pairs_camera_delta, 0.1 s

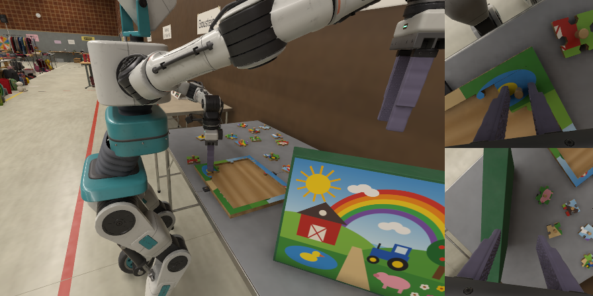R 313 -54 405, -3 91 40, 39 -36 85, 58. L -50 74 899, -4 92 40, -8 -40 91, 30. Base. Camera 458, 4 -92 -40

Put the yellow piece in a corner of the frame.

L: position x=+1 y=-18 z=-7 | base forward=+0 left=+0 turn_left=+0.0
